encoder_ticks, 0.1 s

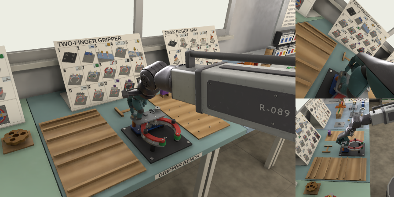R joints -9 78 63 -12 -43 21, 685 90 68, 0 1 -100, 100 -10 0, 0, tips 18 33 104, 18 63 104, 7 32 70, -8 28 65, -17 31 57. Torso joints 637. Base. Camera 83 401 510, 75 -45 -48, -49 -87 5
1946,2935,63,1911,1564,2287,0,18,33,104,18,63,104,7,32,70,-8,28,65,-17,31,57,637,0,0,2048

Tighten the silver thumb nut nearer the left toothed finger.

1887,2937,80,1693,1433,2706,0,18,41,99,20,54,100,7,32,70,-9,29,63,-17,31,57,637,0,0,2048
